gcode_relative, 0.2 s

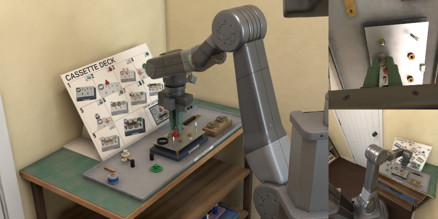R 494 228 861, 0 0 -100, -66 -75 0, 12. Base. Camera -882 353 1531, 91 -6 -40, -8 -100 -4

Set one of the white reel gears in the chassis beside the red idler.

G91 G1 X-0.3 Y-0.2 Z0.2 A0.0 B0.0 C0.0 S27.0
